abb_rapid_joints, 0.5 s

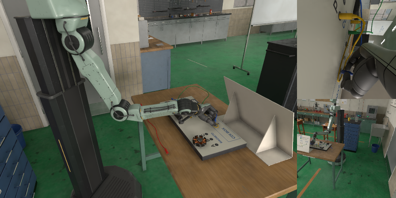R joints -18 17 85 36 -52 -106, 709 297 49, 79 9 -61, -11 99 0, 0, tips 22 43 128, 25 68 131, 8 53 82, -14 50 73. Torso joints 680. Base. Camera 759 -650 700, -40 78 -48, 90 43 -5
MoveAbsJ [-18.2,17.3,85.2,36.1,-51.6,-106.4], vmax, fine, tool0;
g_MoveTo 0.0;
Set_thumb [21.6,43.5,128.4];
Set_index [24.9,68.1,131.4];
Set_middle [8.3,52.9,82.2];
Set_ring [-13.7,49.9,73.1];
Set_torso [679.7];
Set_base [0.0,0.0,0.0];

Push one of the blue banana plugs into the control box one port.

MoveAbsJ [-17.7,19.2,86.4,34.6,-56.3,-103.0], vmax, fine, tool0;
g_MoveTo 4.0;
Set_thumb [22.4,40.2,129.0];
Set_index [23.6,74.1,129.5];
Set_middle [7.3,52.4,91.2];
Set_ring [-13.7,48.9,81.1];
